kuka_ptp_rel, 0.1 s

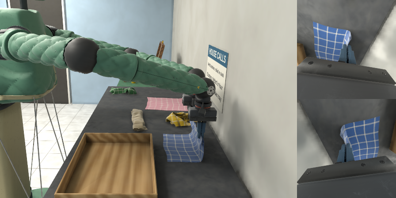R joints 93 43 -111 72 98 -72 -63, 948 -409 953, 0 0 -100, -100 -1 0, 2. L joints 79 -4 -84 48 76 -87 -37, 945 -212 954, 0 0 -100, 100 1 0, 2. Torso joints 755. Base. Camera 720 -1458 1431, 0 96 -29, 100 0 2

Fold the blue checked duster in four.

R: PTP_REL {A1 -0.02, A2 0.46, A3 -0.02, A4 0.87, A5 -0.31, A6 0.15, A7 0.46}
R: GRIP(0.3)
L: PTP_REL {A1 -0.24, A2 0.49, A3 -0.01, A4 1.46, A5 -0.19, A6 -0.11, A7 0.94}
L: GRIP(0.5)
